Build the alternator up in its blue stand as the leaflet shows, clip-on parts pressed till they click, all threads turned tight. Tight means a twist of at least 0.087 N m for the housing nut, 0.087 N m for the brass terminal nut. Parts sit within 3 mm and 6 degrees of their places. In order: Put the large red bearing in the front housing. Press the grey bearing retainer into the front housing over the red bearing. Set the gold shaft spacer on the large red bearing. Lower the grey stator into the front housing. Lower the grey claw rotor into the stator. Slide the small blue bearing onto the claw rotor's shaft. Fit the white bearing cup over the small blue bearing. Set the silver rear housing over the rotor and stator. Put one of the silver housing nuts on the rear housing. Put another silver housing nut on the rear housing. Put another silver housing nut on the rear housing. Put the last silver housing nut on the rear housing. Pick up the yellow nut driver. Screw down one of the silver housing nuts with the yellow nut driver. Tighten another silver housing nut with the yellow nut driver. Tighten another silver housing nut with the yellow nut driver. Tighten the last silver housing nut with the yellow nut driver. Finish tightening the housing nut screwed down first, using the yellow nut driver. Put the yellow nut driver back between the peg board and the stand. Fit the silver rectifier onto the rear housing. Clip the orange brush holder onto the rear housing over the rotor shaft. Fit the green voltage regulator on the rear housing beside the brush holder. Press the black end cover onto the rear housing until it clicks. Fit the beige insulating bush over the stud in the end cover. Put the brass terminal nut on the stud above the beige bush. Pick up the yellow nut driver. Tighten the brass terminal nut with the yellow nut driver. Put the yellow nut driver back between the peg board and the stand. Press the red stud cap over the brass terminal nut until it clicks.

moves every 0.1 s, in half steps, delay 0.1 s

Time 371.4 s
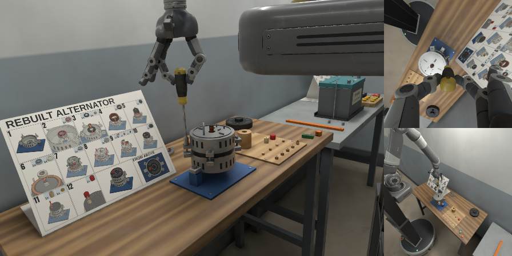C519 R490528453500600500405500532025t500475675i530602674m500523677r470600674e524381403

R500498500500600500500r500496501
R500500500500600500500
R499500498499602498500
R499498498499602498500
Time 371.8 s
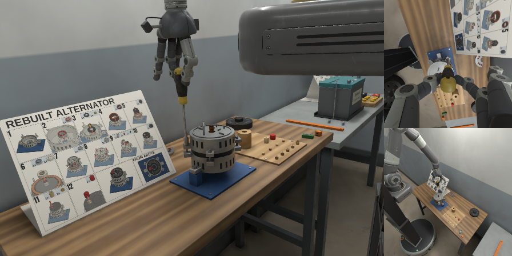C519 R491528453500600500466500594025t500475675i530602674m500523677r470595676e518381398

R500498500500600500500
R500500500500600500500
R500500500500602500500
R499498498500602500500
